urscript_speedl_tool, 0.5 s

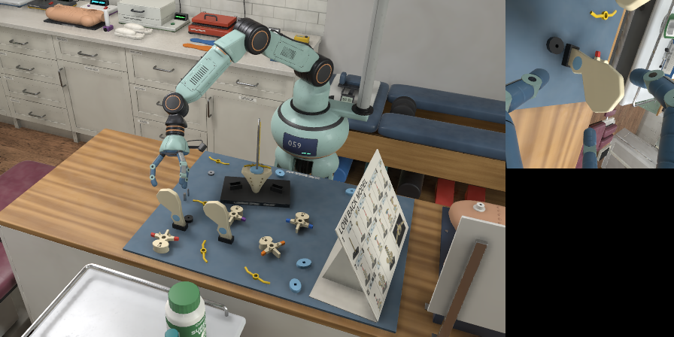R -222 911 1226, 2 71 -70, -46 -61 -64, 101, tips 0 -59 147, 50 29 147, -50 29 147. Base. Camera 1054, 2 57 82, 100 -3 0

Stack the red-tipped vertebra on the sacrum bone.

speedl(in_tool([0.000, -0.005, 0.075, 0.00, 0.04, 0.03]), a=5)
rq_move(73)
set_thumb([0.000, 0.000, 0.000])
set_index([0.000, 0.000, 0.000])
set_middle([0.000, 0.000, 0.000])
set_base([0.000, 0.000, 0.000])
